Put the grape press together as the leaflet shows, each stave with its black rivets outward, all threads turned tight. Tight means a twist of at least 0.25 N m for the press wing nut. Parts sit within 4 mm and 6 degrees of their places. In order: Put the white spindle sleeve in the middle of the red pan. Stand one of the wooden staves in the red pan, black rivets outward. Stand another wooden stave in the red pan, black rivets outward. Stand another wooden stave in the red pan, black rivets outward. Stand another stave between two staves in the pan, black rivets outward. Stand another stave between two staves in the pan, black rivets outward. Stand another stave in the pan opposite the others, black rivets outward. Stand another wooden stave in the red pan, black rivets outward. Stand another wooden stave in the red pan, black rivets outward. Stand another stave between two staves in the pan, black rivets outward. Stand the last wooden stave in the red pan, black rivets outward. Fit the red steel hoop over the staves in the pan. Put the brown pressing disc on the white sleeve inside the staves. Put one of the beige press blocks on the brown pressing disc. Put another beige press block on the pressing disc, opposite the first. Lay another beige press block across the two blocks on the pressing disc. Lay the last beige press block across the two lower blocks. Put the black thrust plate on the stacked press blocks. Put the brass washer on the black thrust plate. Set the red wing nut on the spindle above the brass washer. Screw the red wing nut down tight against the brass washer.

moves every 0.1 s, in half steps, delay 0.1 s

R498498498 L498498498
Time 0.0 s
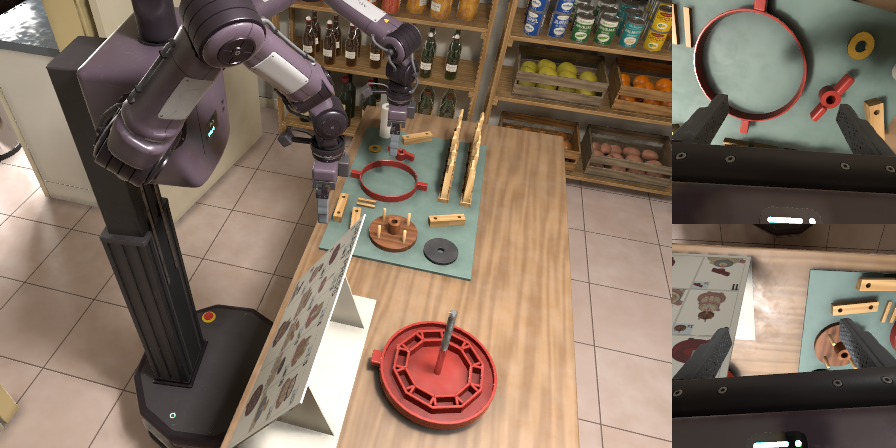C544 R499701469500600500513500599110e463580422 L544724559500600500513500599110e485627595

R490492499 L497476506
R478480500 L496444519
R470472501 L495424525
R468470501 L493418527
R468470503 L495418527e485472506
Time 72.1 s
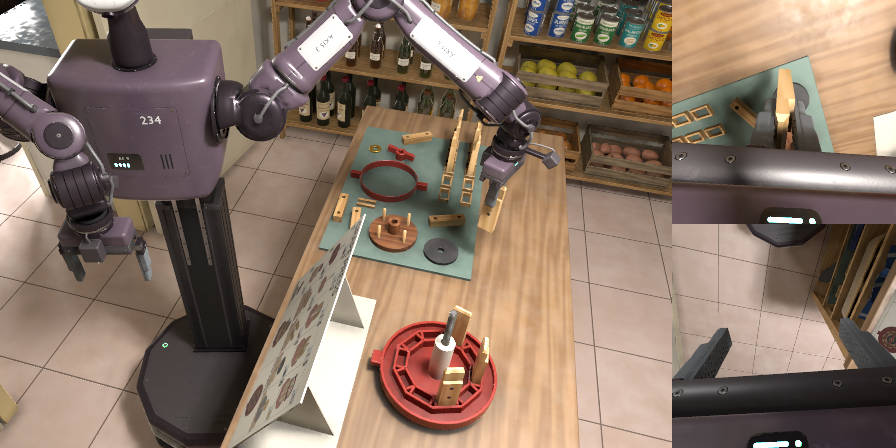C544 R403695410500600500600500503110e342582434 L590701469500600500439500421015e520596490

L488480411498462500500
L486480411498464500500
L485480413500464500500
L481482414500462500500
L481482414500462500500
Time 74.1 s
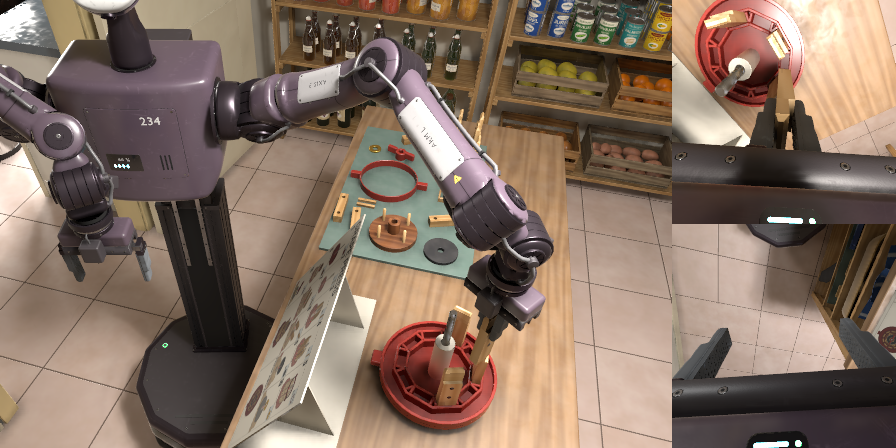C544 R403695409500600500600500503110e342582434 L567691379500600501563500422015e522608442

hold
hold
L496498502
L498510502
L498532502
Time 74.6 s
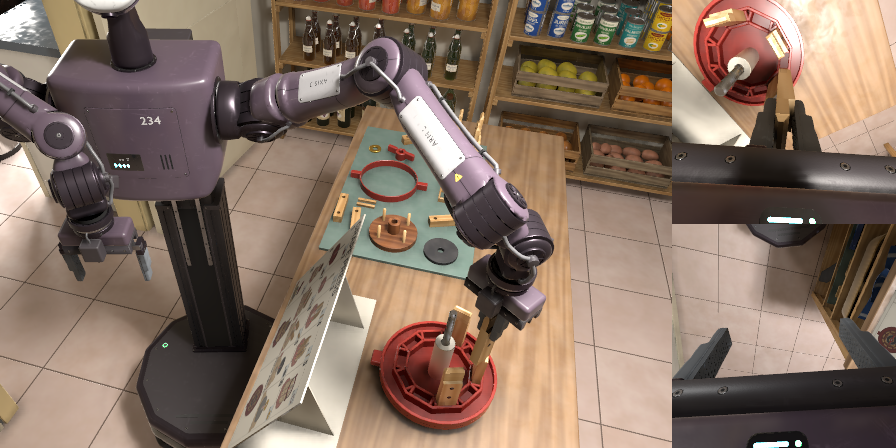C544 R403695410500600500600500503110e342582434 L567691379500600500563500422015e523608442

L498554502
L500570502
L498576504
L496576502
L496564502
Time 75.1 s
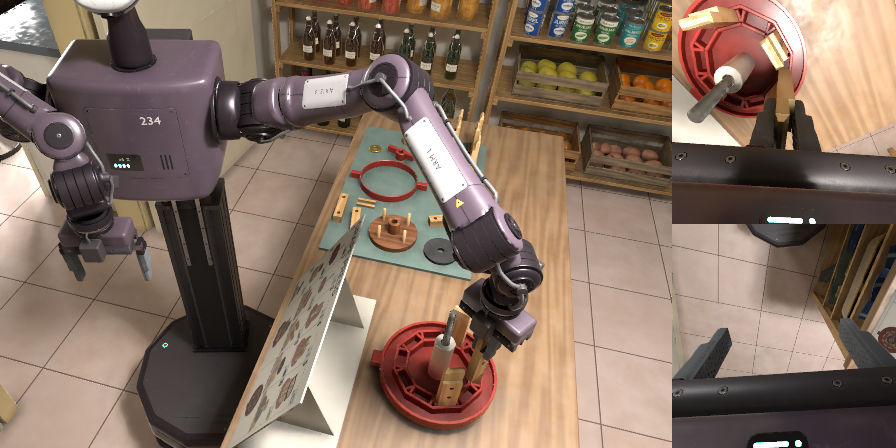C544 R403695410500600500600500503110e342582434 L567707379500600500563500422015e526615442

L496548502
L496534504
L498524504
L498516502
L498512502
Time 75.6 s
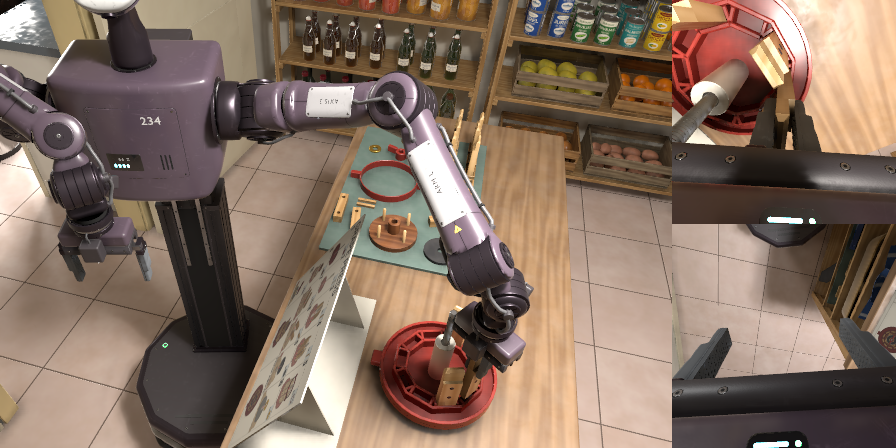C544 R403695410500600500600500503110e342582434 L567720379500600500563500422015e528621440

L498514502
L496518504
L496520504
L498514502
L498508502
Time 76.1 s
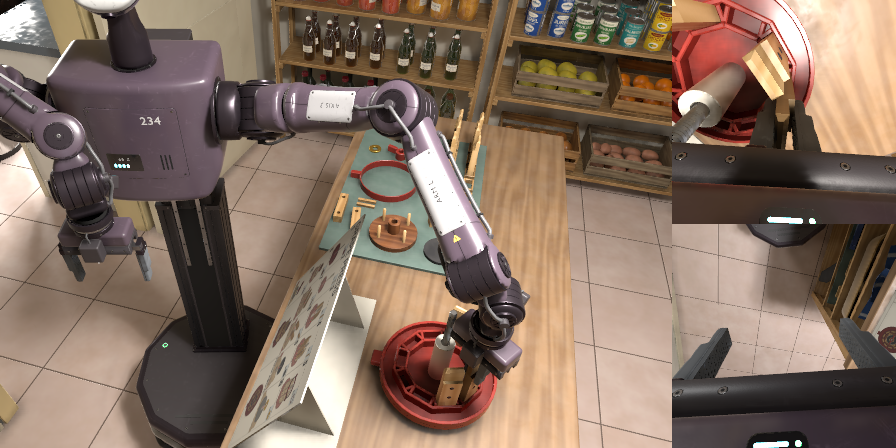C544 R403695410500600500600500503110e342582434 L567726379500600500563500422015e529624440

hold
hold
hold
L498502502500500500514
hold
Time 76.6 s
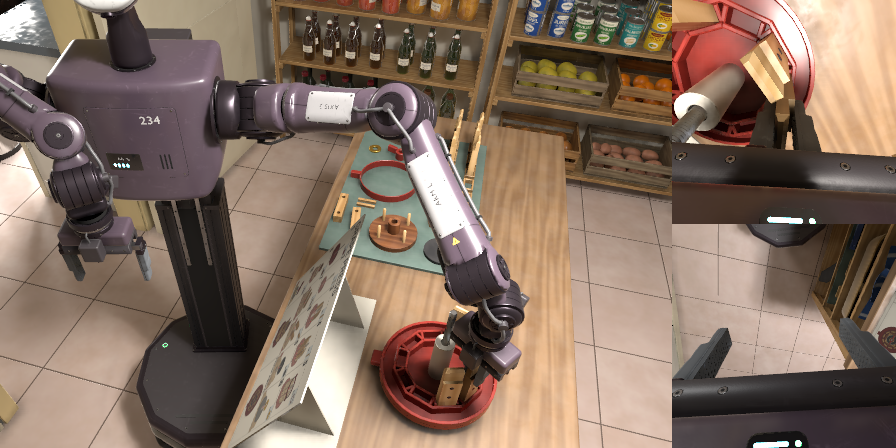C544 R403695410500600500600500503110e342582434 L567727379500600500563500422015e529624439

hold
hold
hold
hold
L496492504
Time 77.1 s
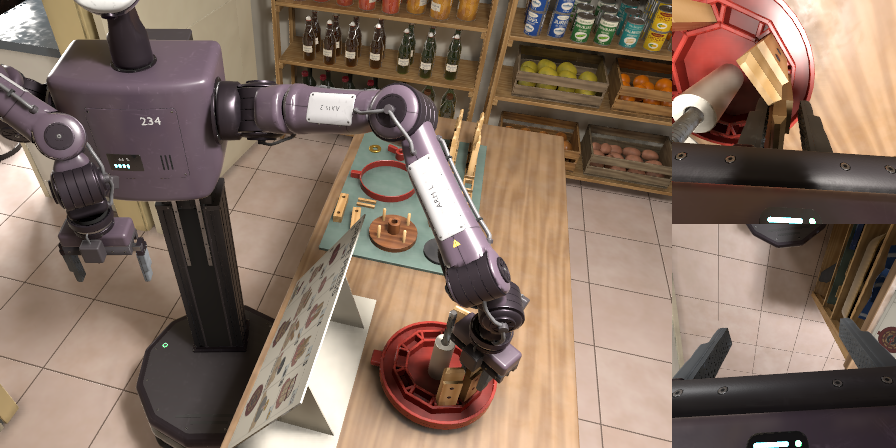C544 R403695410500600500600500503110e342582434 L567728378500600500563500422029e529625439

L496474504
L496456502
L496446500
L498444504
L499444512500498500500
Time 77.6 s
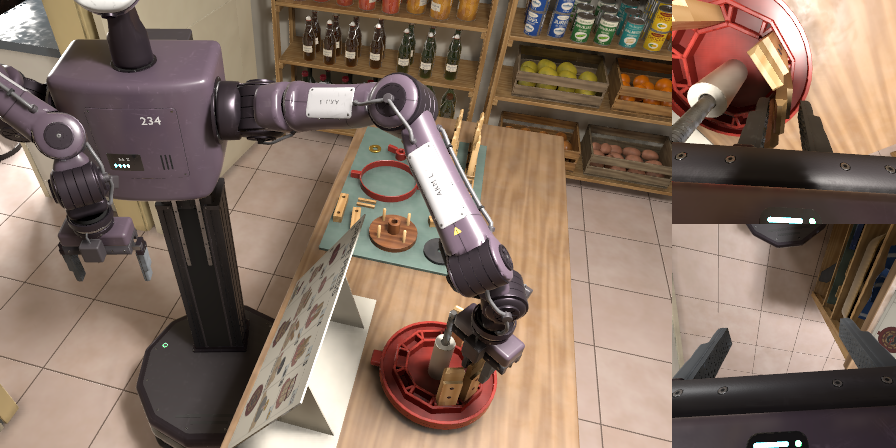C544 R403695410500600500600500503110e342582434 L567720379500600500563500422029e528621441

L503448524
L510462553500494500500
L515478583502490500500
L519488601502488500500
L519492605500488500504e519498586
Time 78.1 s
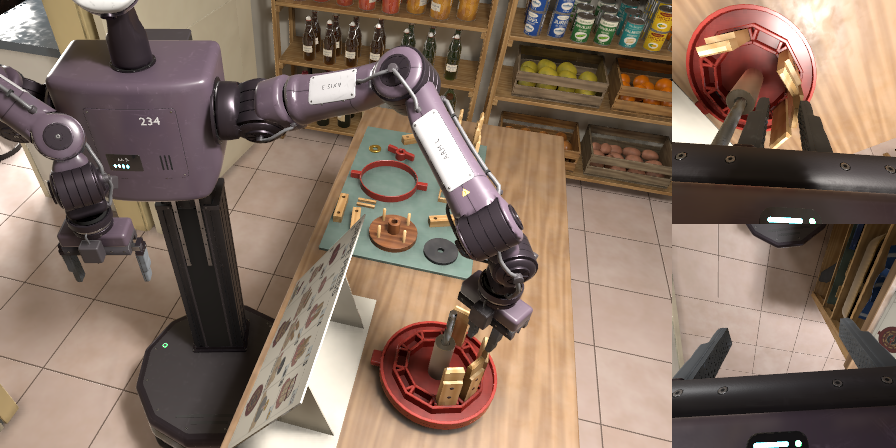C544 R403695410500600500600500503110e342582434 L569709389500600500566500425029e531615452

L517496607500488500500e509490582
L515496607500488500500e502486578
L513496605502488500500e496484573
L514500607502488500500e489482566
L515502607500488500500
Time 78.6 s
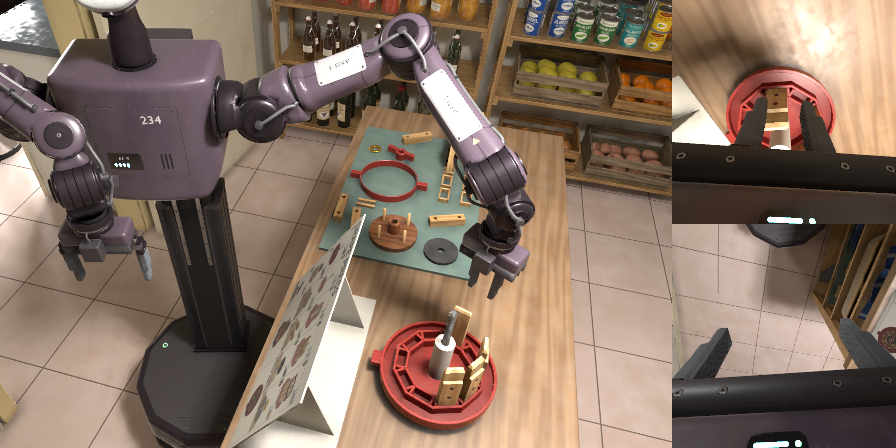C544 R403695410500600500600500503110e342582434 L575708418500600500574500433033e533612477

L515502607500488500500
L514502609502488500500
L514502607502488500500
L511502605500490500500
L511502605500490500500
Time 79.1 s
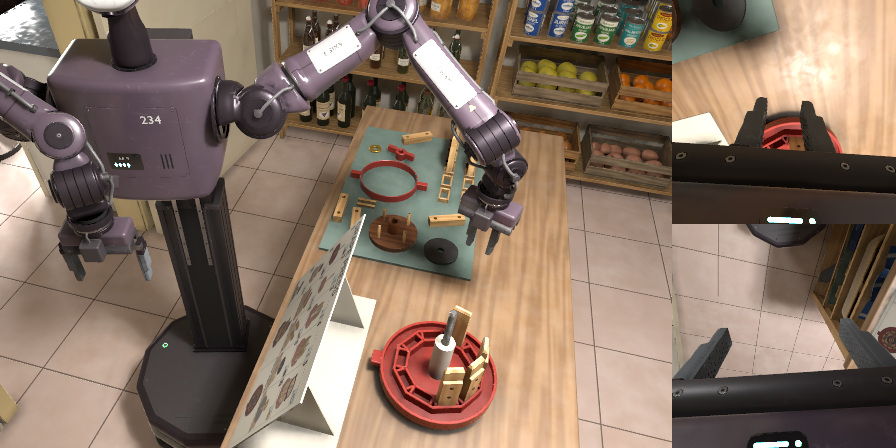C544 R403695410500600500600500503110e342582434 L579709447500600500582500442033e527607494

L512504607500488500500
L510504608500488500500
L509504606500488500500
L509504606500488500500
L507504606500488500500
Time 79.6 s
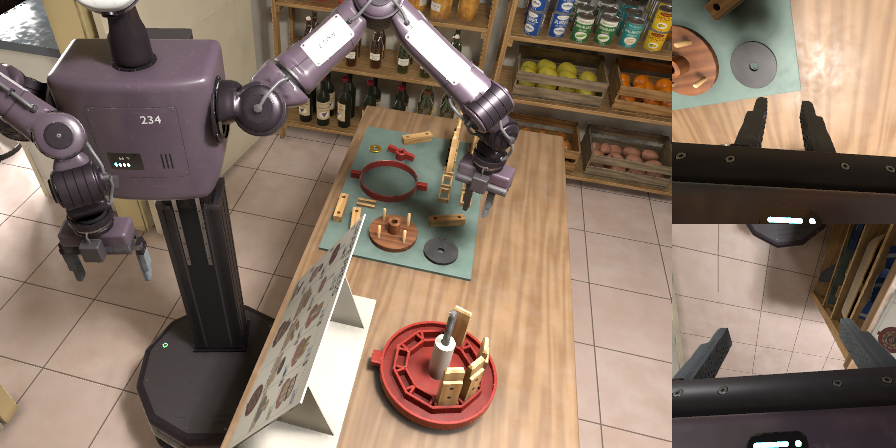C544 R403695410500600500600500503110e342582434 L583711477500600500587500451033e520604505

L505504606502488498500e486496518
L501504606502488498500e488498515
L501504606500488500500
L499506607500488500500
L497506607500488500500
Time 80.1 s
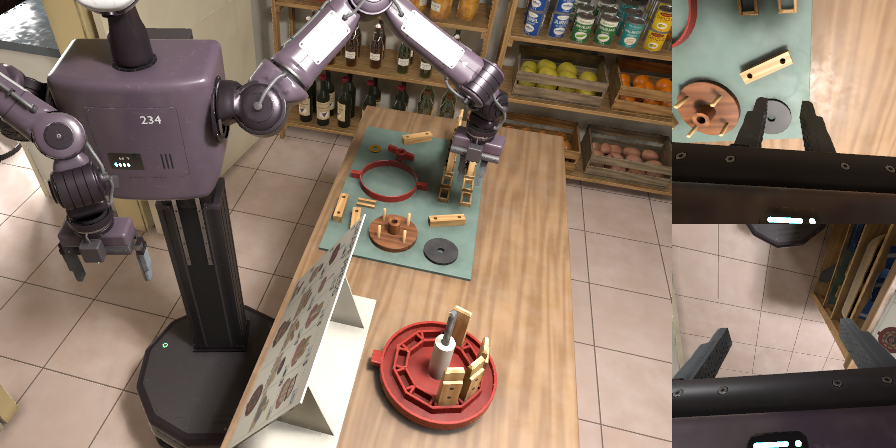C544 R403695410500600500600500503110e342582434 L584712506500600500592500462033e516604512

L493506601500490500500
L488504594500490500500
L486504576500492500500
L486502556502494498500
L489500531502496498500
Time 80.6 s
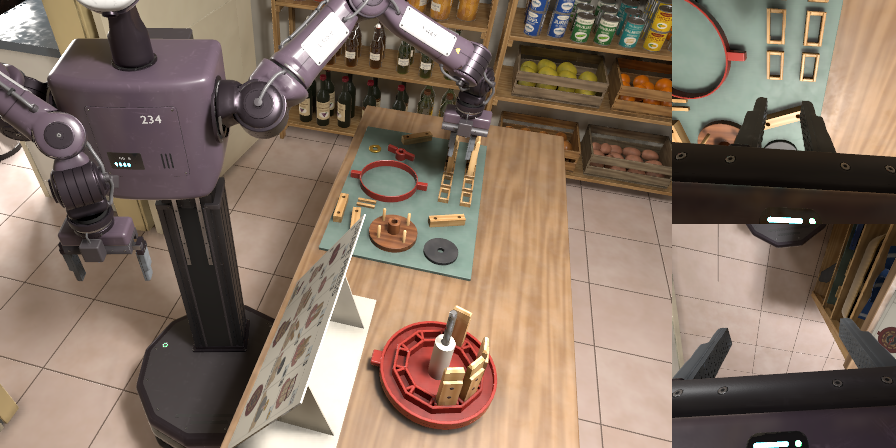C544 R403695410500600500600500503110e342582434 L583714532499600499596500471033e514607518

hold
hold
hold
hold
B499500500
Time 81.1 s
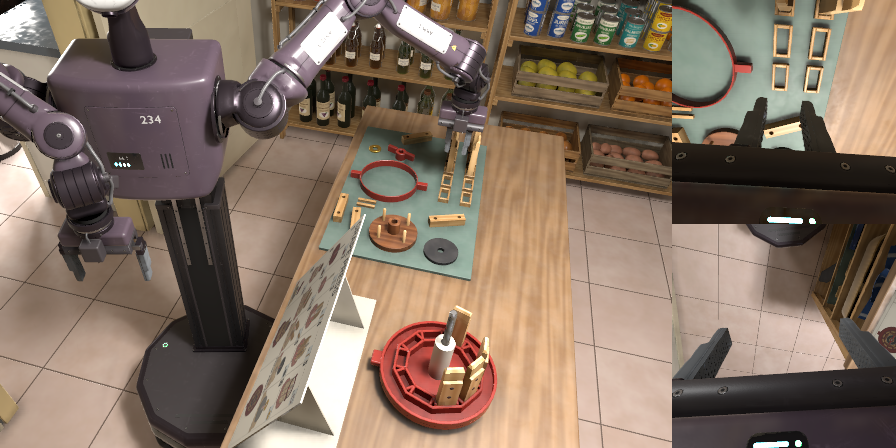C544 R403695410500600500600500503110e342582434 L581715536500600500596500473033e513608519

B491502500
B477507500
B463511501
B455512502
B456512502
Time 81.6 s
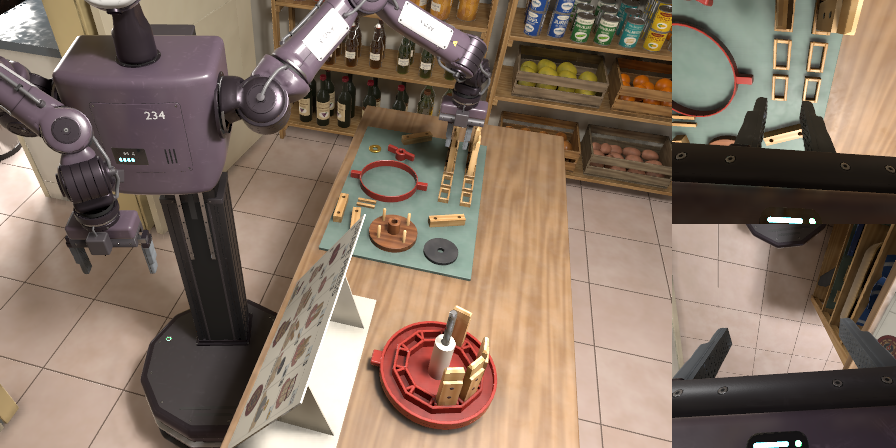C544 R405696417500600501600500503110e345582443 L583714544501600501596500473033e515608528

B464510501
B478506500
hold
hold
hold
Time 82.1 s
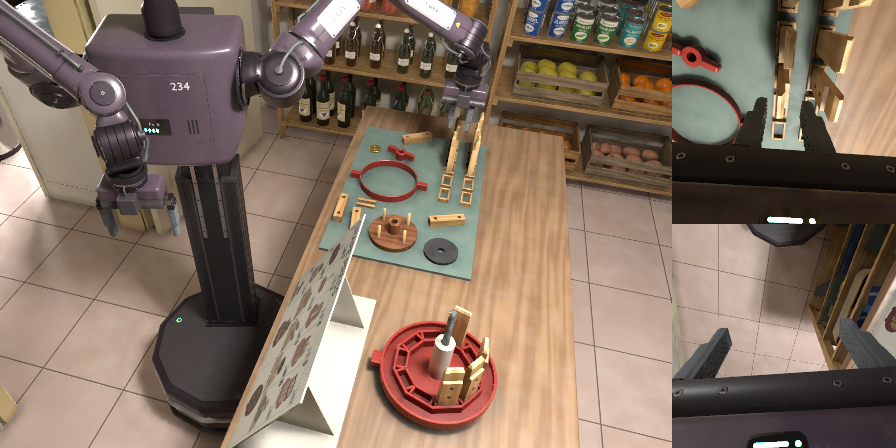C544 R410695437500600499600500503110e349582459 L588715564500600500596500473033e519607545

hold
hold
hold
L498500504
hold
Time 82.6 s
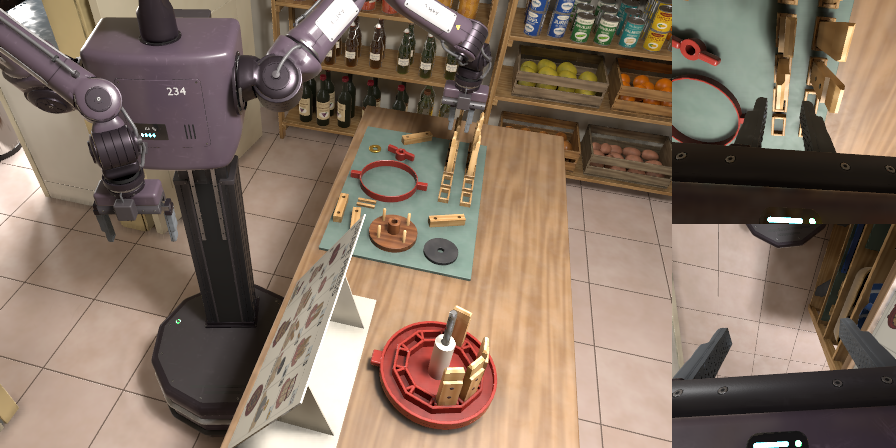C544 R410695435500600500600500503110e349582459 L588715562500600500596500473033e519608544

hold
hold
L496516504500498500500
L497534508500496500500
L497542506500496500500
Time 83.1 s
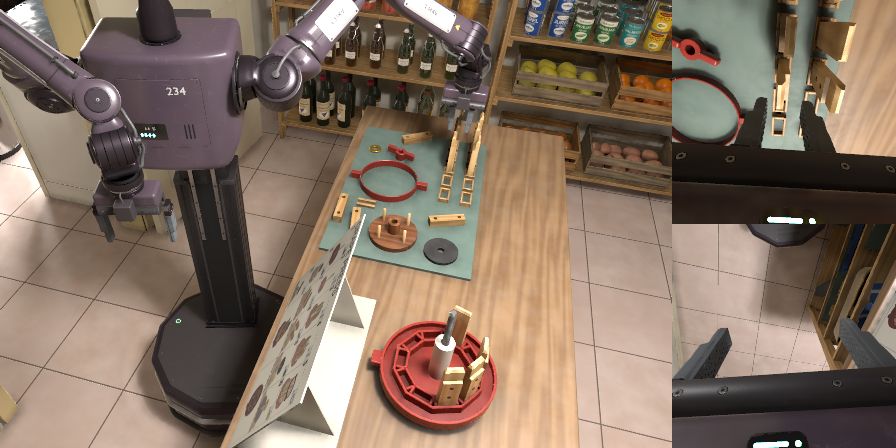C544 R409695434500600500600500503110e349582459 L587716561500600500596500474033e519608544

L498542502
L498542500
L498538500
L496532500
L496522502
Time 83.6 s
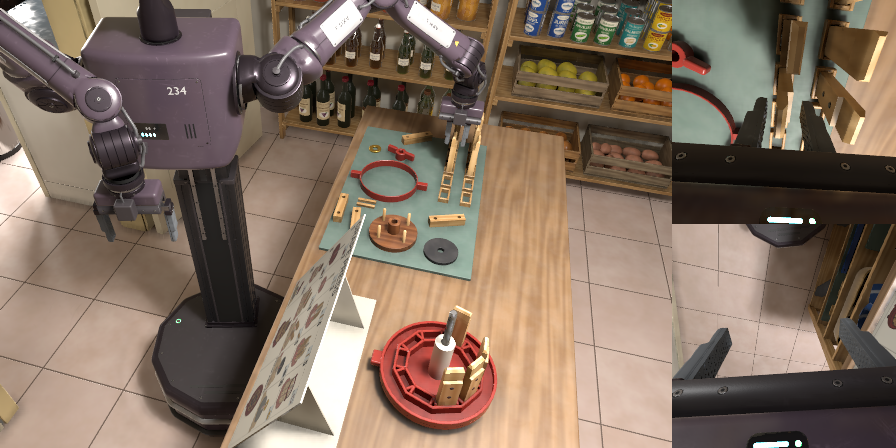C544 R409695435500600500600500503110e349582459 L587728562500600500597500475033e522615546

L498510502
hold
hold
L498498502500500500467
L498500502
hold
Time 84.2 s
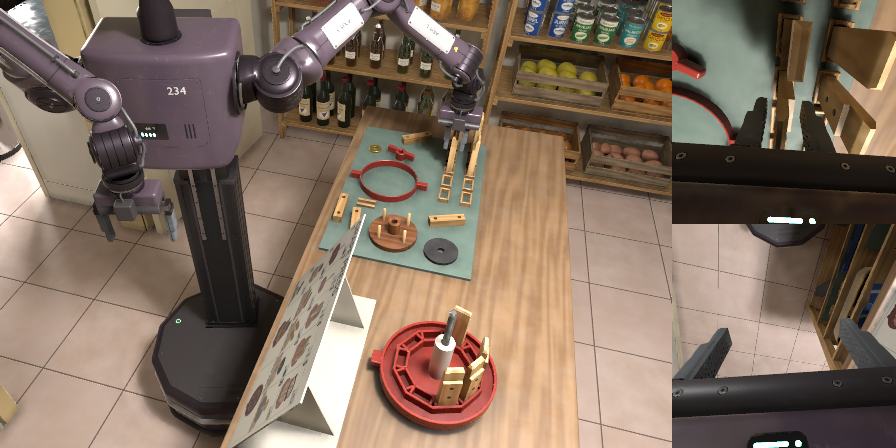C544 R409695435500600500600500503110e349582459 L587731562500600501597500475033e523617547

hold
hold
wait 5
L498498502
hold
hold
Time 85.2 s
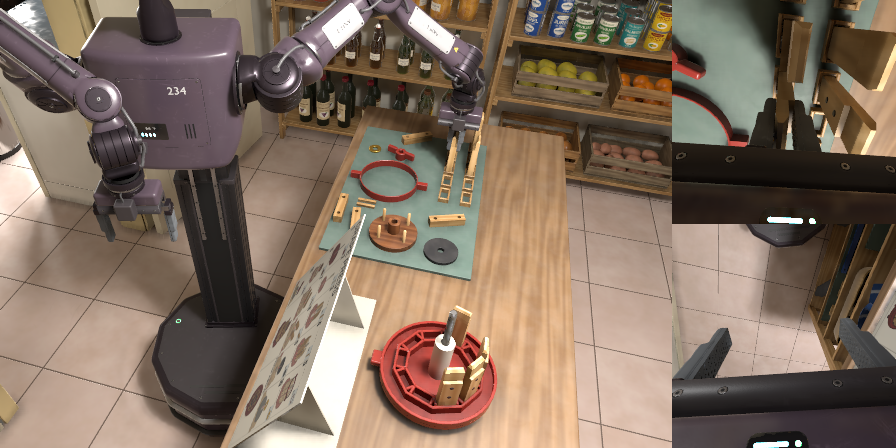C544 R409695435500600500600500503110e349582459 L587732562500600501597500475015e523618547

L496498502
hold
L498494502
L498476500
L498456498
L500446480498496500500
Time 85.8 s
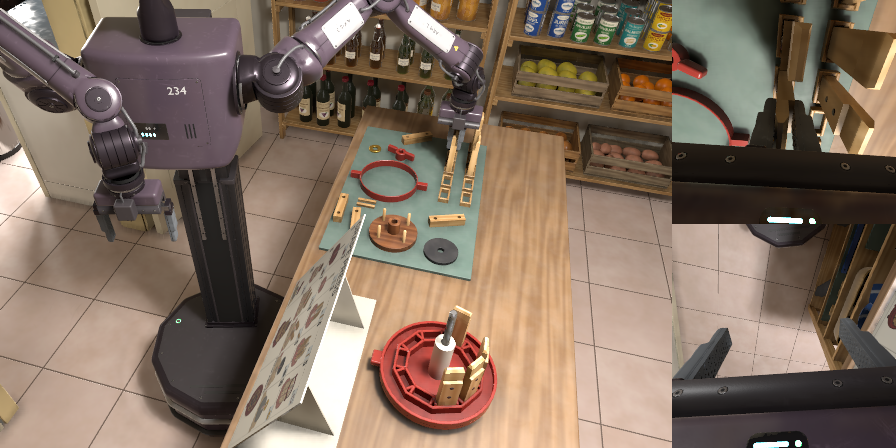C544 R410695435500600500600500503110e349582459 L587730562500600501597500475015e523616546

L501448456498494500500
L502452429500492500500
L502458409500490500500
L501464399500488500500
L501466399500488500500
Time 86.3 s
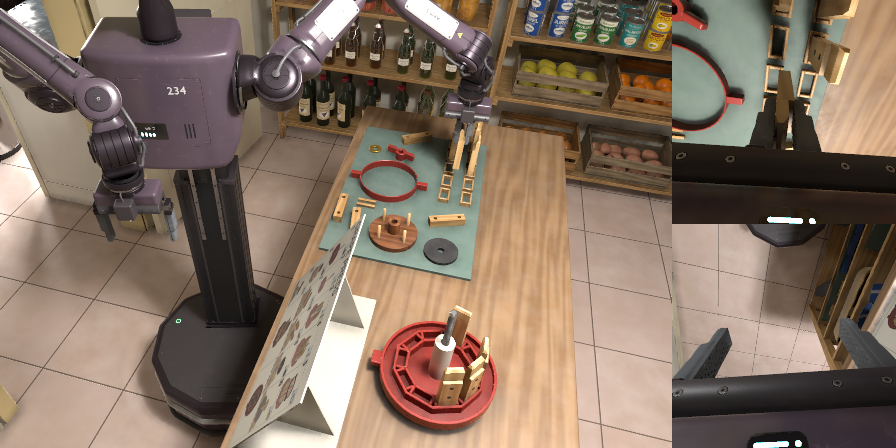C544 R409695435500600500600500503110e349582459 L588716547501600500598500481015e520607543

L499468400498488500500
L497470398498488502500
L497470398498490502500
L495472396500490500500
L493474396500488500500
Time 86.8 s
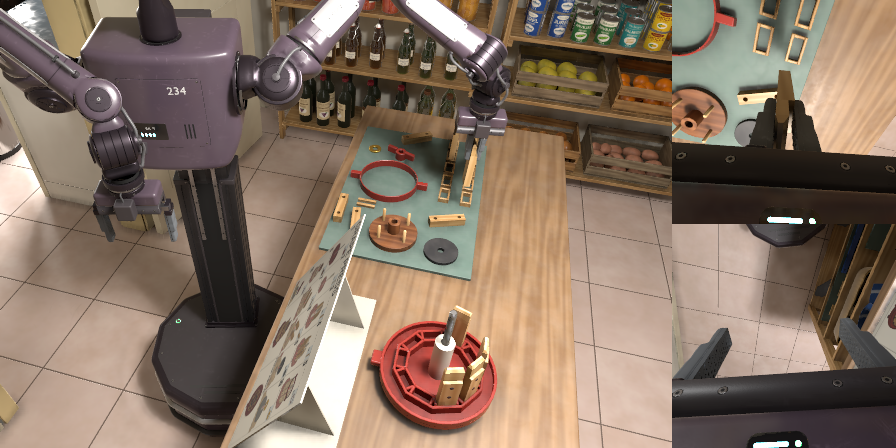C544 R409695435500600500600500503110e349582459 L589708518500600500600500493015e522604537

L493474398500488500500
L491474396498490500500
L491474396498490500500
L491474398500488500500
L489476397500488500500
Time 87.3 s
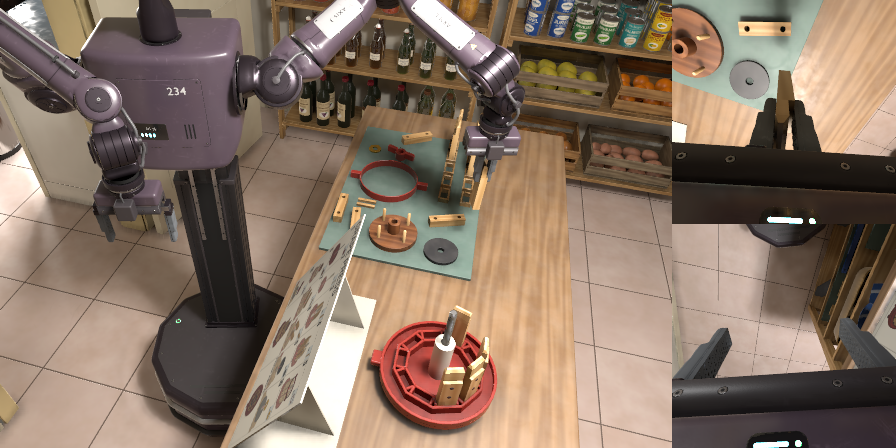C544 R409695435500600500600500503110e349582459 L587701489500600500600500504015e527604529

L487478397498490500500
L485478397498490500500
L485476397500488500500e518498428
L485478397500488500500e514496420
L483480395498490498500e507496419
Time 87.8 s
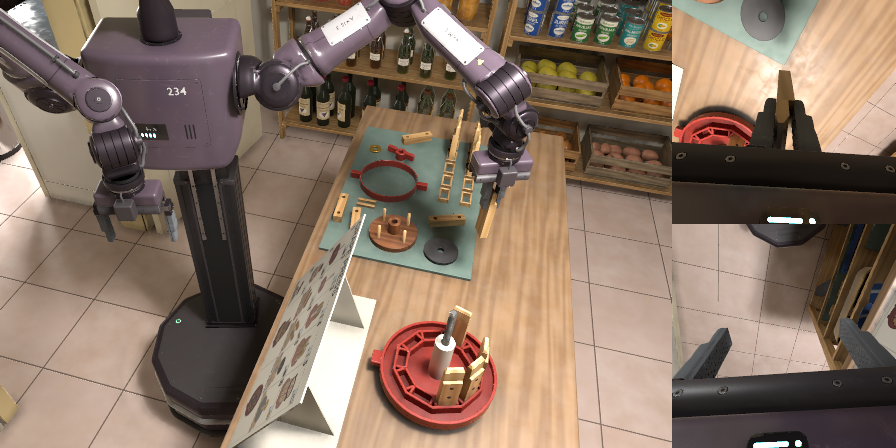C544 R410695435500600500600500503110e349582459 L584694456500600501599500516015e535606509

L481480395498490498500e501492413
L479478398500490500500e496496410
L479480398498488500500e492500406
L477484398498488500500e486504407
L475486398498490500500e480508404
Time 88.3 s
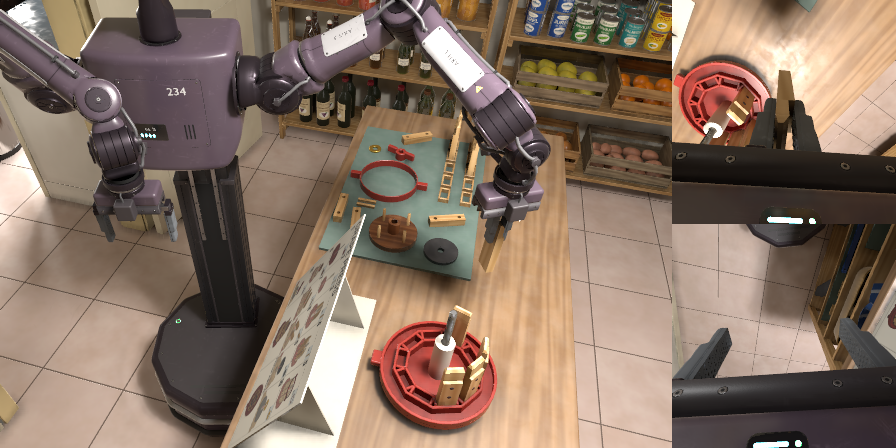C544 R409695435500600500600500503110e349582459 L580690430500600501597500526015e534604489

L475492402498490500500
L474498410500490500500
L478508430500492498500
L483514454498494498500
L492508481
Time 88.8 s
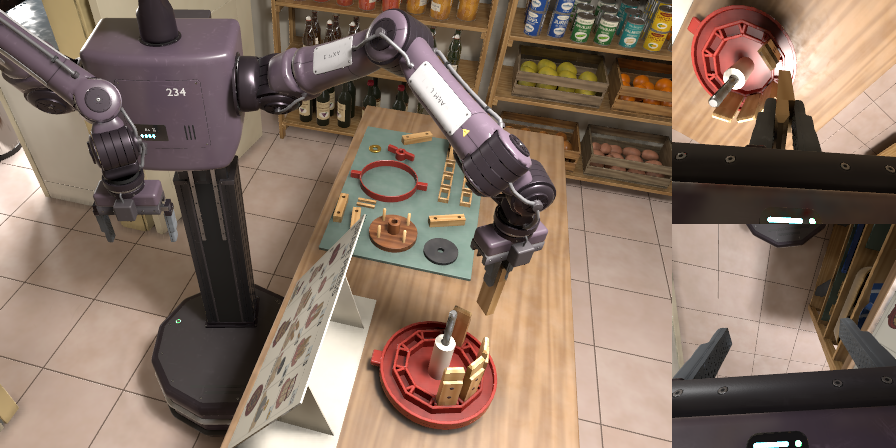C544 R409696434500600500600500503110e348582459 L573690402500600501594499535015e527608464

L496500498
hold
hold
hold
L498498502
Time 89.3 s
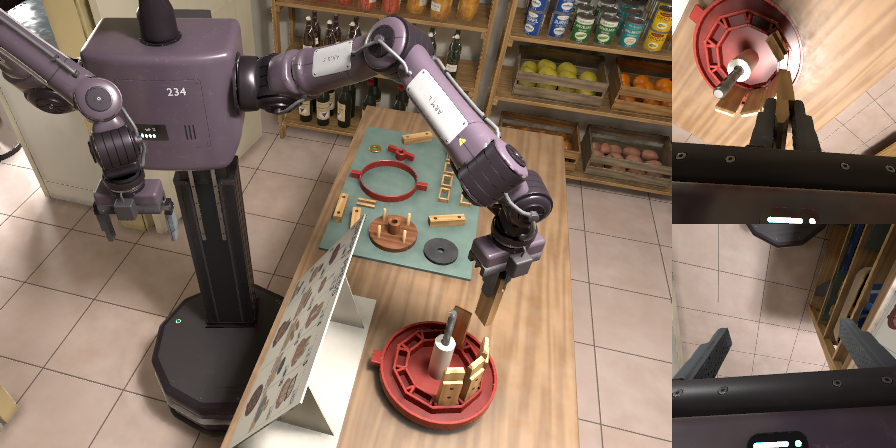C544 R409695435500600500600500503110e348582459 L573691400500600500593500536015e527609464

L498510502
L498532502500502500500
L498554502
L498570504
L498576502
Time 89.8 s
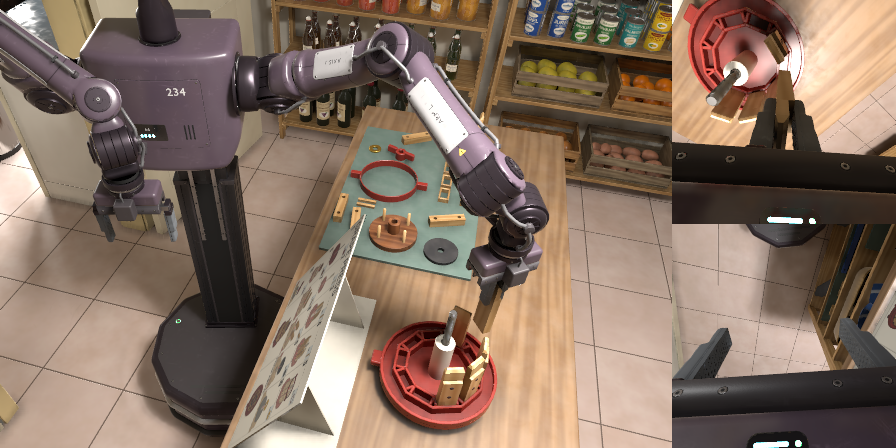C544 R409695435500600500600500503110e348582459 L573698400500600500594500535015e529612463

L496574502
L496564504
L496548504
L496534502
L498524502
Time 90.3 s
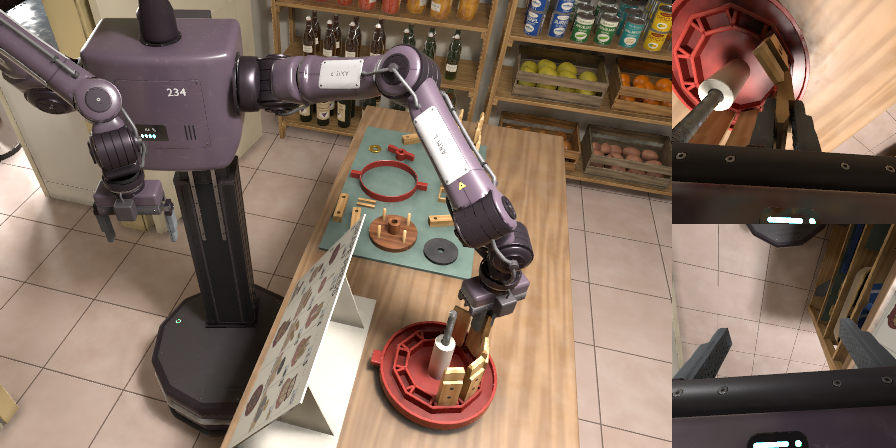C544 R409695435500600500600500503110e348582459 L573718400500600500594500535015e533622462

L498516504
L498512502
L496514502
L496518504
L498518504
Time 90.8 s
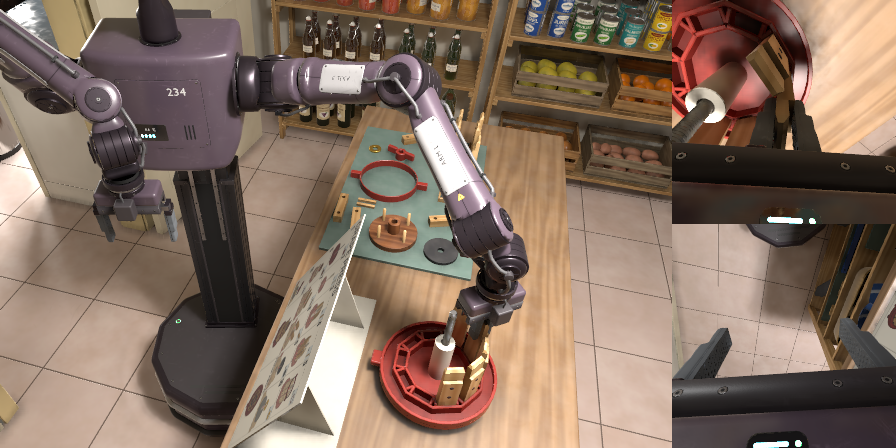C544 R409695435500600500600500503110e348582459 L573723400500600500594500535015e533624461

L498516502
L498508502
hold
hold
hold
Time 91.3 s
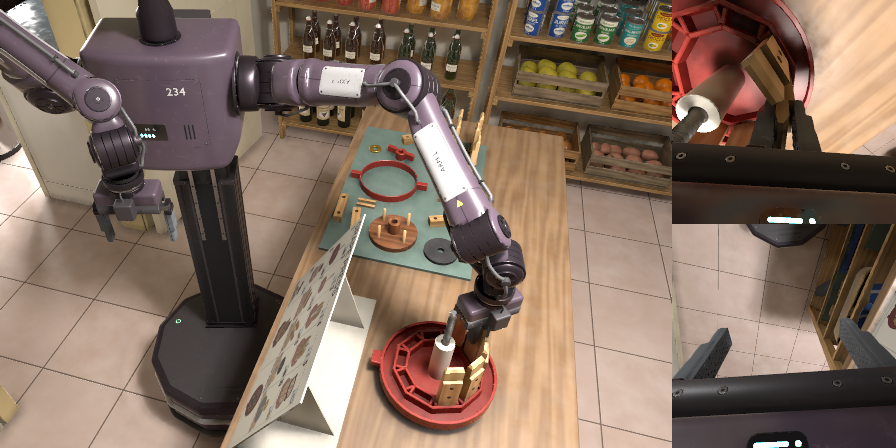C544 R409695435500600500600500503110e349582459 L573727400500600500594500535015e533626461

L496504504500500500514
hold
hold
hold
hold
L498500502
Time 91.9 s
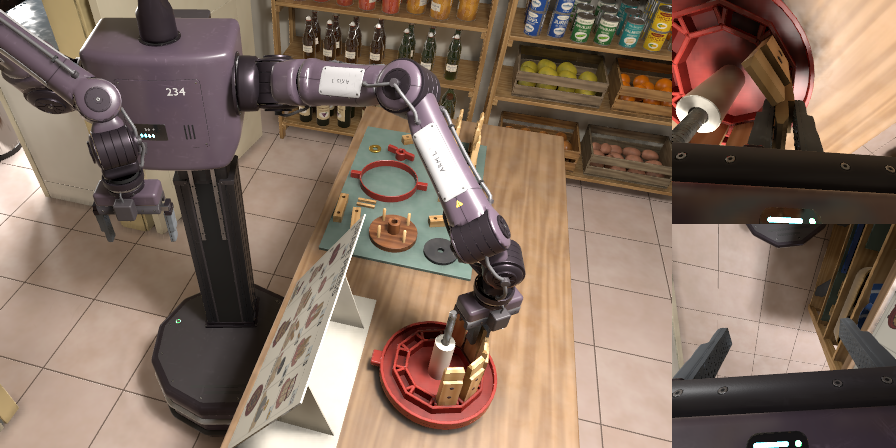C544 R409695435500600500600500503110e349582459 L573727400500600500594500535025e533626461

L498482502
L496460502
L496446502
L496442502
L499442508500502500500
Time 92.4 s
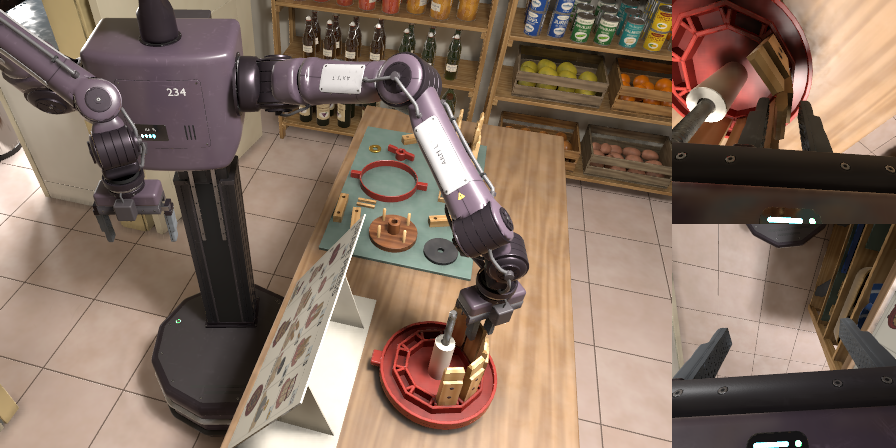C544 R409695435500600500600500503110e348582459 L573721400500600500594500535029e533623462

L500444516
L504452538500504500500
L512462571500508500500
L516474597500512500504
L519482607500512500500
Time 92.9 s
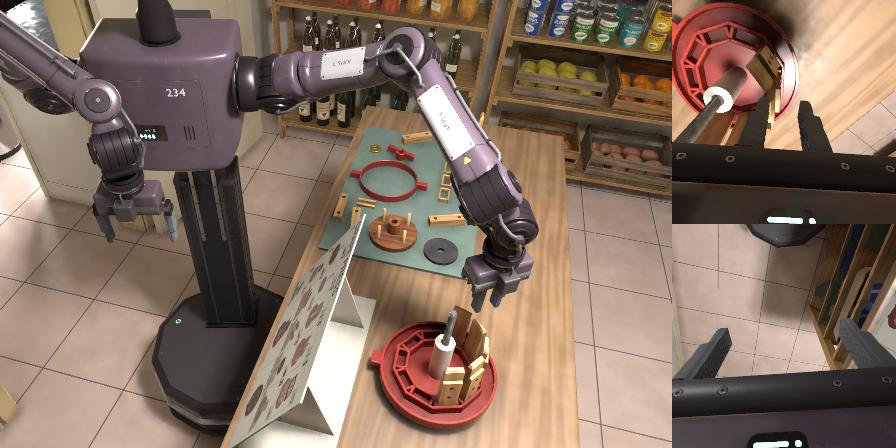C544 R409696434500600500600500503110e348582459 L575708408500600500595500532029e535615472

L518488609500512500500
L518490609502512500500e509490584
L518492609502512500500e496480575
L518494609502512500500e490478572
L516496609502512500500e485478566
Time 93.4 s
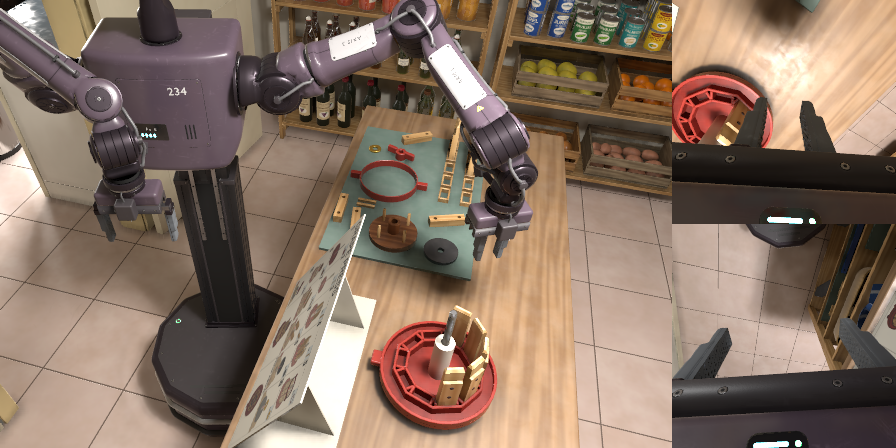C544 R410695435500600500600500503110e348582459 L580705438500600499598500520033e539612498

L518496611502512500500e480474558
L520498611500512500500
L520498609500510500500
L518498609502510500500
L518498609502512500500
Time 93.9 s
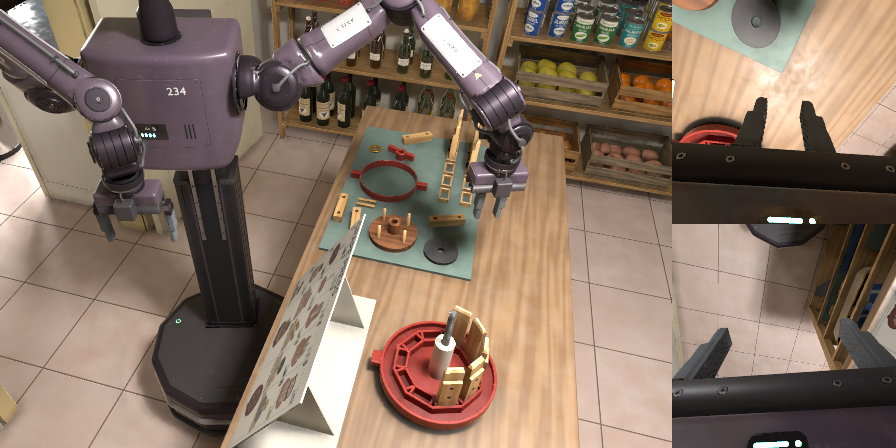C544 R409695435500600500600500503110e348582459 L586704467500600499600500509033e533605516

L517500607500512500500
L519500607500512500500
L519500607500512500500
L519502607500512498500
L517504607500512498500
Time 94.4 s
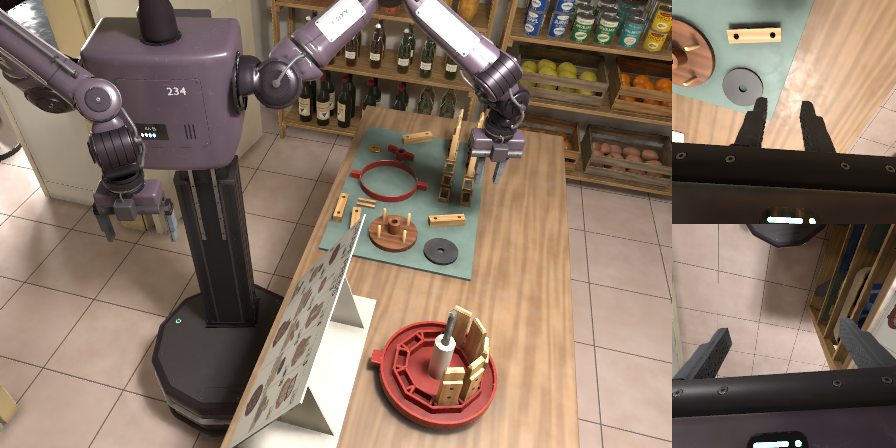C544 R409695435500600500600500503110e349582459 L592705497499600500600501497033e527602526

L518504609502512500500
L519504607502512500500
L519506607500512500500
L517508607500510500500
L517510607500510498500
